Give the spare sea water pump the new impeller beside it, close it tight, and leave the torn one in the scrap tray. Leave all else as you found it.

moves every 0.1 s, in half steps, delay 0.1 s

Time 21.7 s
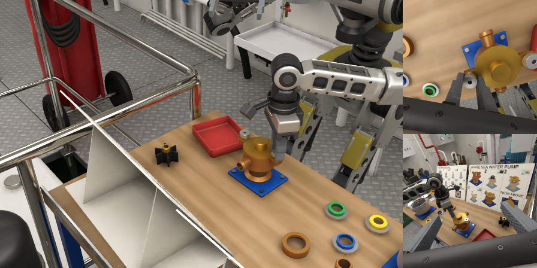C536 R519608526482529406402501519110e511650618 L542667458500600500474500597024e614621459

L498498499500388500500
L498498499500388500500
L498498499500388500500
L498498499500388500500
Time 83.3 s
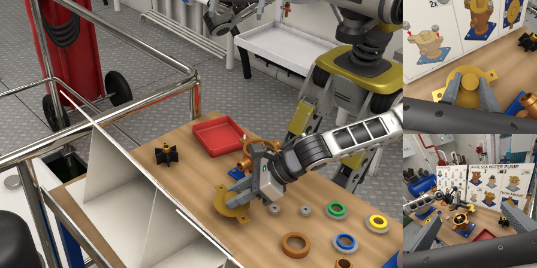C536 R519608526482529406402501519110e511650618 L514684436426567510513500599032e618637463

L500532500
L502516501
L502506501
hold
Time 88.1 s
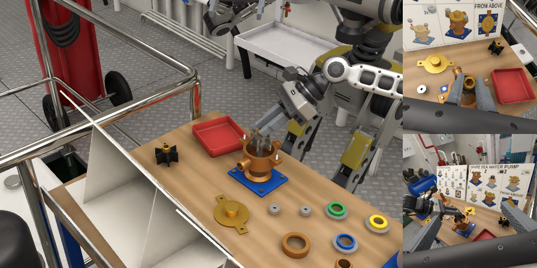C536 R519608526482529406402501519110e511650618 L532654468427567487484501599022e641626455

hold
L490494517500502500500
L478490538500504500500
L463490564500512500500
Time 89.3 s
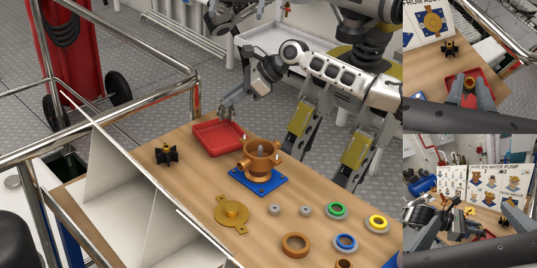C536 R519608526482529406402501519110e511650618 L512660504426567507510500599022e614633463

L496552511500510500500
L502528501
hold
hold
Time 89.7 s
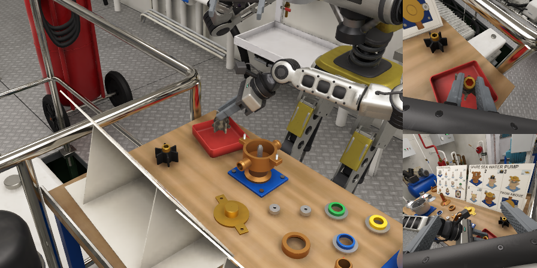C536 R519608526482529406402501519110e511650618 L510671508427567513518501598022e613638466

hold
L498510499
L498522499
L500530500
L500530500
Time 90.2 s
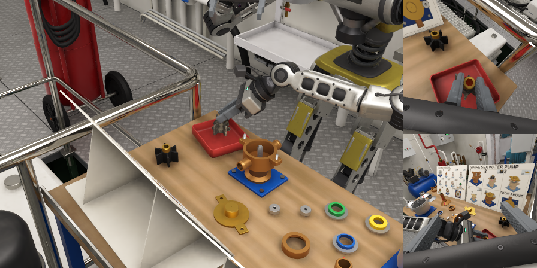C536 R519608526482529406402501519110e511650618 L510674507427567513518501598022e613639466

L500528500
L500524500
L500516500
L500508500
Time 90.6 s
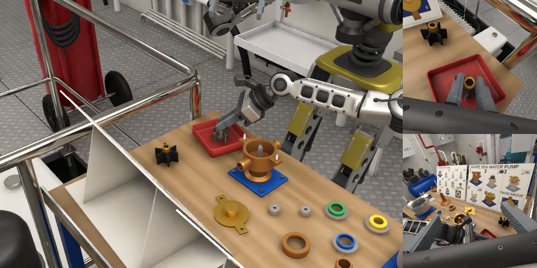C536 R519608526482529406402501519110e511650618 L510680507427567513518501598022e614642467

hold
hold
L500502500500500500514
hold
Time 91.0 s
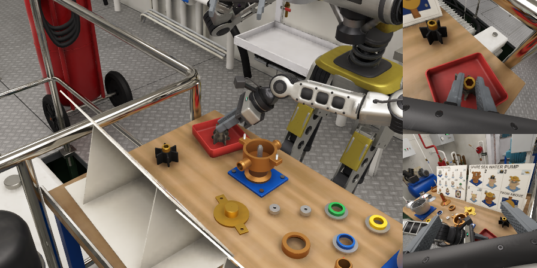C536 R519608526482529406402501519110e511650618 L510681507427567513518501598022e614642468

hold
hold
L500490500
L500476500
L486468492502494501500
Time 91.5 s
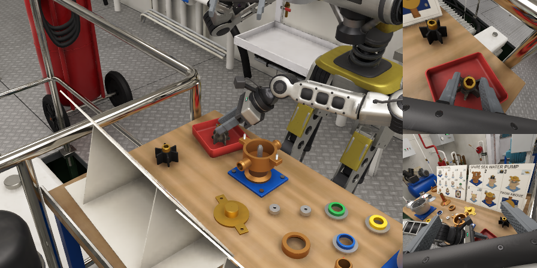C536 R519608526482529406402501519110e511650618 L510681507427567513518501598036e614642468

L466470478502488501500
L443478467499482502500e460486514
L430486457498474503500e451492525
L421492452500468504503e445498535
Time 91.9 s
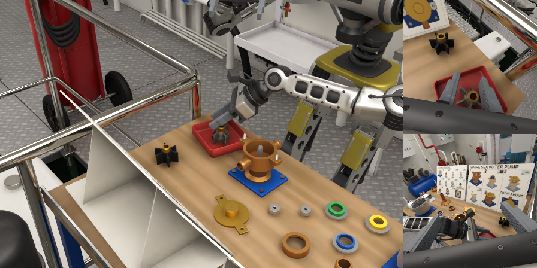C536 R519608526482529406402501519110e511650618 L503675503425566508510500599036e609640469

L416496449500468504500
L414500448500472504500
L416500449500472504500
L429500454500476504500
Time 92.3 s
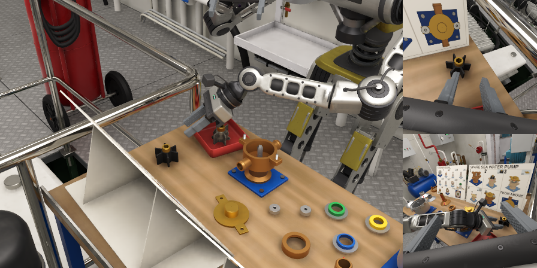C536 R519608526482529406402501519110e511650618 L485674493424564491488500599039e596638478

L449500468498482503500
L470498480499490502500
L488498493499496502500
L498500496
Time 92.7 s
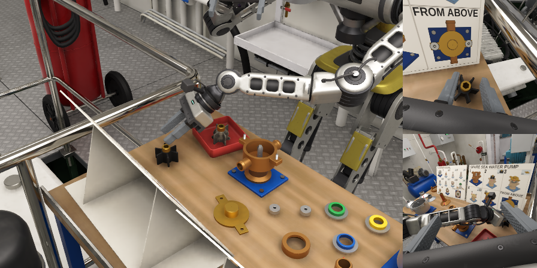C536 R519608526482529406402501519110e511650618 L473674486425563481475500597039e586635487

hold
hold
L500510500500500500497
L501522498
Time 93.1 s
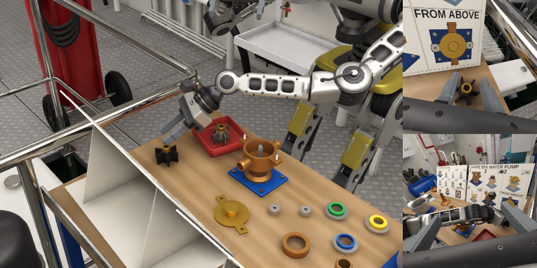C536 R519608526482529406402501519110e511650618 L473674485424562480475500597039e586635487

L501526498
L503526499
L500522500
L500520500
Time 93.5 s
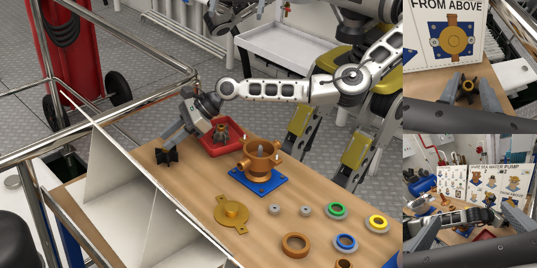C536 R519608526482529406402501519110e511650618 L473679485424562480475500597036e586638489

L500514500
L500508500
hold
hold
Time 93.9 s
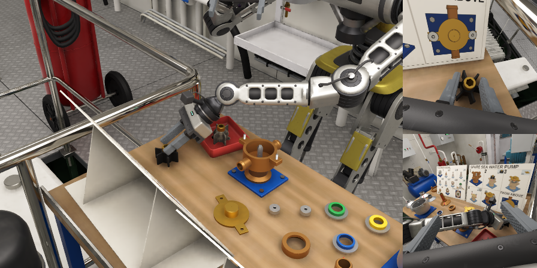C536 R519608526482529406402501519110e511650618 L473682485424562480475500597036e586638489

L500500500500500500496
hold
L500500500500500500496
hold
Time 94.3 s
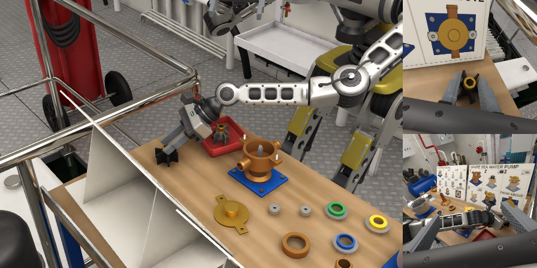C536 R519608526482529406402501519110e511650618 L473682485424562480475500597032e586638489

L500500500500500500496
hold
L500500500500500500496
hold
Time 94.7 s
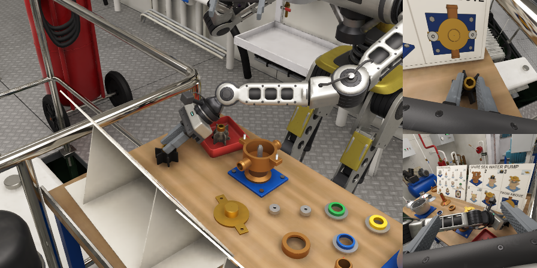C536 R519608526482529406402501519110e511650618 L473682485424562480475500597024e586638489

L500500500500500500496
hold
hold
hold
L500482500500502500500
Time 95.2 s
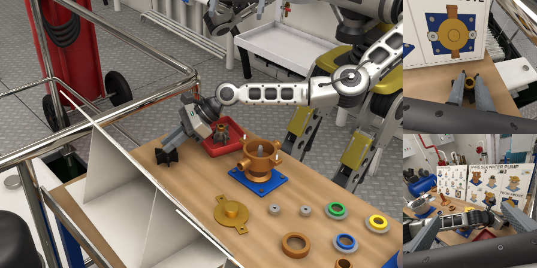C536 R519608526482529406402501519110e511650618 L473682485424562480475500597019e586638489

L503458499500504500500
L508430498500510500500
L516414496500516500500
L531410490500520500500
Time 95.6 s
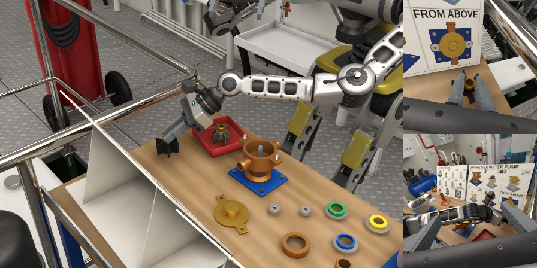C536 R519608526482529406402501519110e511650618 L475671485423562484480501598019e588636485

L547416486500522500500
L564430482500524500500
L578444478501524498500
L588462475501522498500e584484438
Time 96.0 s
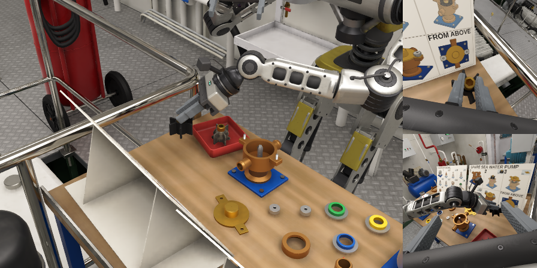C536 R519608526482529406402501519110e511650618 L486655482422562496496501600019e597630472

L594478474500520500500e592490445
L597492473500520500500e596496454
L598500474500520500500e598498462
L598502474502522501500
